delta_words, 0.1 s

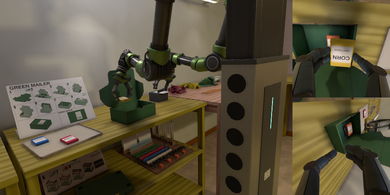R 61 220 1268, -67 64 -36, -57 -77 -31, 20, tips 0 -19 145, 12 18 147, -12 19 147. L -152 228 1095, 2 100 4, -76 4 -65, 51, tips 0 35 145, 12 -33 146, -12 -33 146. Base. Camera 373, -1 21 98, 100 7 0

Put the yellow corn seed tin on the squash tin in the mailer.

R right 0 close 1t500500500i500501500m500500500 L right 28 down 42 away 35 tipnear 1 ccw 3 close 15t500487498i500510498m500510498 B500500500
